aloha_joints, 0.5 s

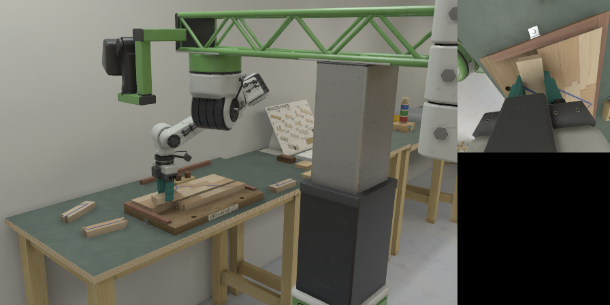R joints 69 94 -123 137 67 -65 -12, 680 -90 94, 0 0 -100, 99 -11 0, 41. Torso joints 504. Base. Camera -564 865 677, 67 -69 -26, -72 -70 1
[1.205, 1.643, -2.147, 2.386, 1.177, -1.127, -0.211, 0.43, 0.504, 0.000, 0.000, 0.000]

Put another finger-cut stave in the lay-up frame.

[1.199, 1.619, -2.213, 2.408, 1.099, -1.115, -0.296, 0.33, 0.505, 0.000, 0.000, 0.000]
